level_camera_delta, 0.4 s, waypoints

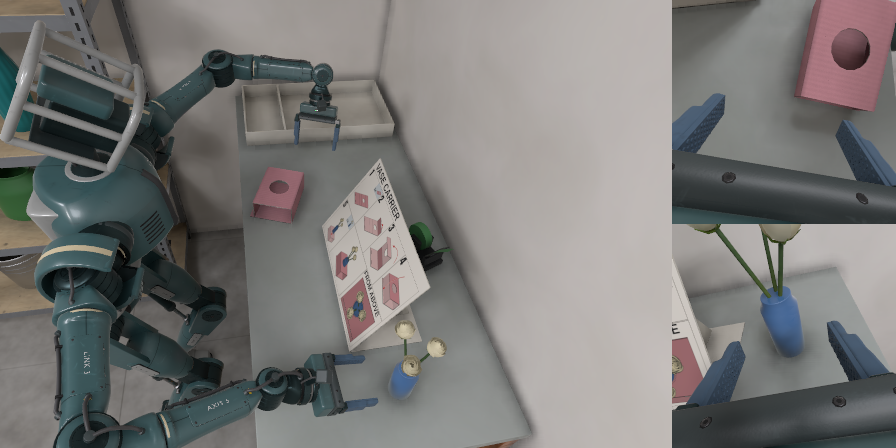R 117 891 352, 91 33 23, 25 0 -97, 82. L -10 851 1087, -7 91 -40, -98 0 18, 110. Base. Camera 1018, 5 75 66, 100 -6 0

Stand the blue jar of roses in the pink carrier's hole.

R604538534500499500500 L500500500
